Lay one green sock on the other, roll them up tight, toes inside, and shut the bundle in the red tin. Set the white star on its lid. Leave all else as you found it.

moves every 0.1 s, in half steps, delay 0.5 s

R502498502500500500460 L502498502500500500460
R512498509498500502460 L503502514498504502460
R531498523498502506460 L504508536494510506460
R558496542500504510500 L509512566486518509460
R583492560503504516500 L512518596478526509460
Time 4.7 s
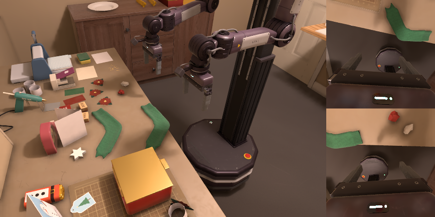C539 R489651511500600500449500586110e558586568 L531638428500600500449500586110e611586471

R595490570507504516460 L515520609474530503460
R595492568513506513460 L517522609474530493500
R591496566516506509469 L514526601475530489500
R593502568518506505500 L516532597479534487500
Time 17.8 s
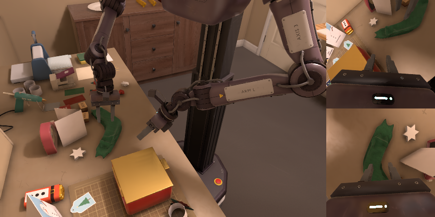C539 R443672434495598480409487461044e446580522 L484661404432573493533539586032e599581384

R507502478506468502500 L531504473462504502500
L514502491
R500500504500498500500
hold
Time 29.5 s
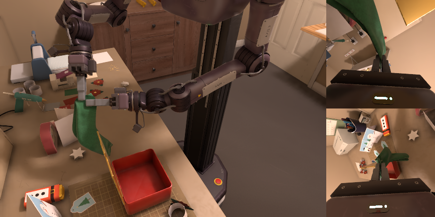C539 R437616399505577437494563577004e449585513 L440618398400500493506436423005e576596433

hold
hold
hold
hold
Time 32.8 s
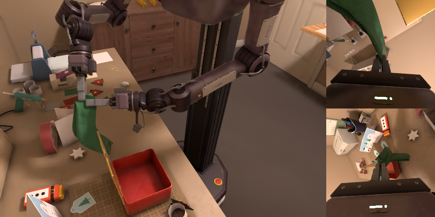C539 R437616399505577437494563577004e449585513 L440618398400500493506436423005e576596433

hold
hold
R502498500
hold
hold
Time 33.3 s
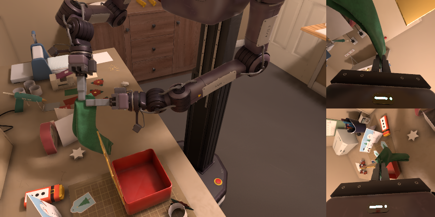C539 R437616399504578437494563578004e449585513 L440618398400500493506436423005e576596433

hold
hold
R502496502
R500488510
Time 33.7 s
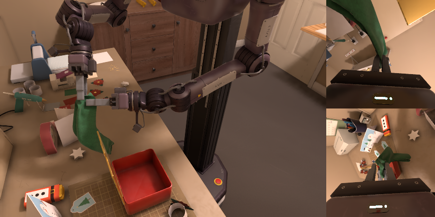C539 R437616399504577437494564577026e449585513 L440618399400500494505436423005e576596433

R499476518
R495466528
R493462532500500500540 L502500502488500499500
R495474526502502500540e479482513 L502506502448500496500
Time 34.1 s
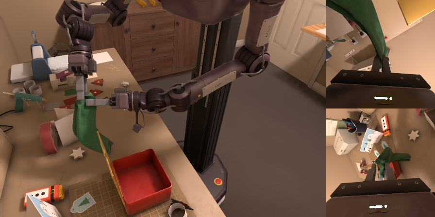C539 R437616399504577437495564577026e449585513 L440618399400500494505436423005e576596433

R499490514502502500540e478482511 L500512500412502496500
R500502506504502500540e484486507 L500514500398504494500
R502508502504502500540e490490504 L500514500396502495500
R502512502502502500532 L500514502396502495500
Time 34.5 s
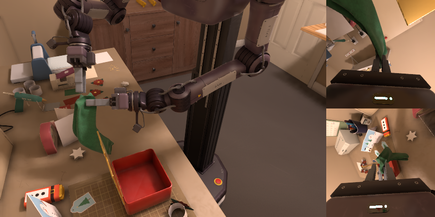C539 R436610404504577436495564577026e447583515 L440618399400500494505435424005e576596433

R502512504502502500500 L500512504396502495500
R502512506504502502500 L502514504396502495500e501498442
R502510504502504502500 L500514502396504497500
R502510502502504500500 L500514502396504497500
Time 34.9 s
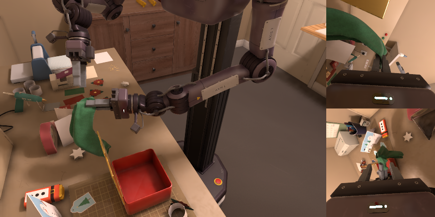C539 R435608407503578438496562578059e443580518 L440621399400500495501402480005e579596424

R502512500504502500500 L500514502396502499500
R502512502504502500500 L500514502396502499500
R502510504502502500500 L500514502396502499500
R502510504502504500500 L500512504396502499500
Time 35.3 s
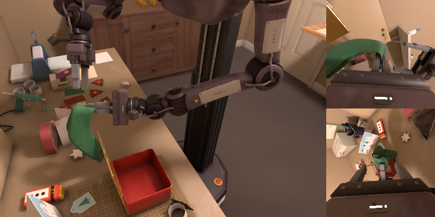C539 R435611407502580440497560580084e443579519 L439624400400500497498417556005e580596412

R502512502 L500514504394502499500
R502512502502502502500 L500514504394504501500
R502512504504502502500 L500514502396504501500
R502510502504504500500 L500514502396502501500
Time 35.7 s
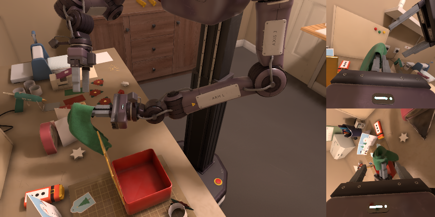C539 R435614408501581441499559581084e444580519 L439628400400500499499483598005e578595402

R502510502e512510491 L500512504396502503500
R502512504502502500500 L500514502396502503500
R502512504504502500500 L498514502396502505500
R500510502502504500500 L498514504396504505500
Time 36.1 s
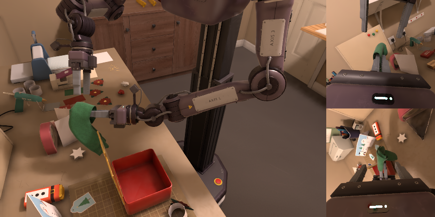C539 R434617408499582443500557582084e445581519 L438631400400500501501559581005e575593394

R500510502502504500500 L498512504394502505500
R502512504504502500500 L500512502396502505500e463486480
R502510504504502500500 L500514504396502505500
R502510504 L500514502394502507500
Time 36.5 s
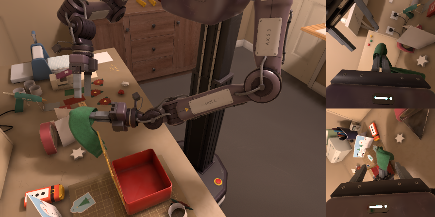C539 R434620409499583445502555583084e447582519 L438635401400500503500599514005e570590388

R502512504502502502500 L500514502396504507500
R502512504502504502500 L498512502396504507500
R502510502502504500500 L500512502408502506500
R502508502 L502506504448500504500
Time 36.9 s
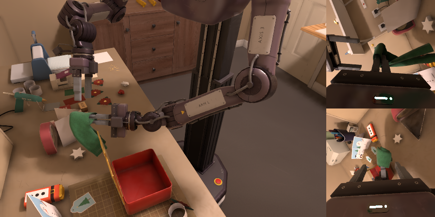C539 R434623409498585447504553585084e447582518 L437638401400500505497579438005e563588383

R502504502502500500500 L502500502
hold
hold
hold
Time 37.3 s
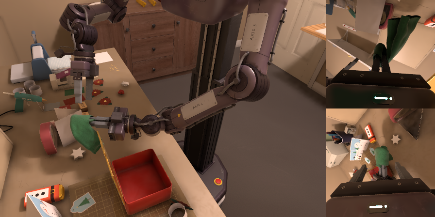C539 R434626409496586448506552585084e448583518 L436641402400500508492511401005e555586381

hold
L504498500
L506498498
hold
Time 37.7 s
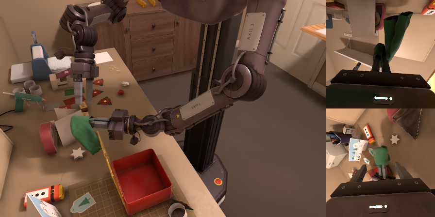C539 R434627410496586449507551586084e448583518 L436642402400500508492497400005e553585382

hold
hold
hold
hold
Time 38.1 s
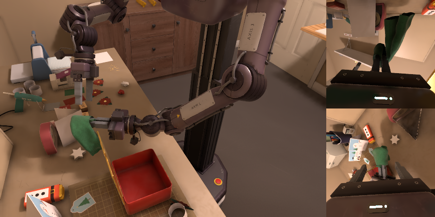C539 R434627410496586449507551586084e448583518 L436642402400500508492498400005e553585381

hold
hold
hold
hold
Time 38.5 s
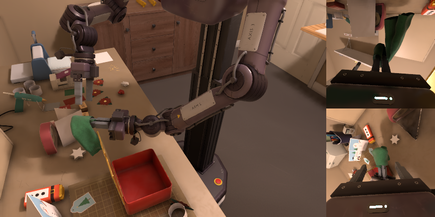C539 R434627410496586449507551586084e448583518 L437642402400500508492498400005e554585381

hold
R502510494506500500500 L502498502458500504500
R501526486514500499500 L502498502418500506500
R501542476524500499500 L500498498406500506500
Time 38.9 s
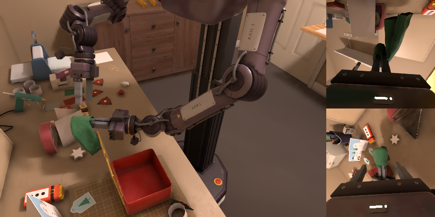C539 R434627410496586449507551586084e448583518 L437642402400500508492498400005e554585381

R499552470530502499500 L502500498410502508500
R501546474526500499500 L502498500422502507500
R503536484518500499500 L502498500436500505500
R504530490512500499500 L504498504444498504500e470488495
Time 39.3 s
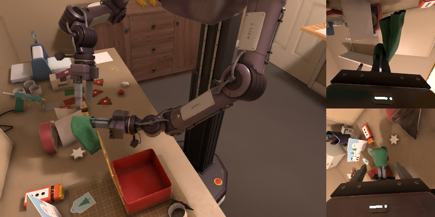C539 R434629409496588452507548588084e448583516 L437642402400500508492476403005e553585381

R502526492508500500500 L502496504460500504500e466486495
R500524492 L500496500482500501500
R500516496
R504506500
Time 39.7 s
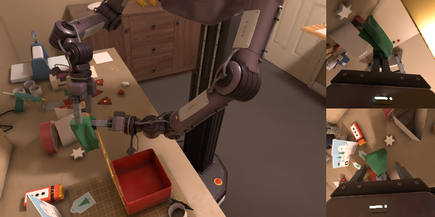C539 R433639403498595470507530595084e446584499 L436642401400500508495423436005e548582379

hold
R502498502500500500460
R500498502500500500460 L502498502
R500498500500500500460
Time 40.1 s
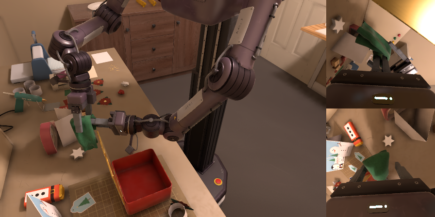C539 R433645401498597475508525597084e446584493 L437642402400501508496410456005e543580378

hold
R504498502500500500460
R504498502500500500460
R502498502500500500460
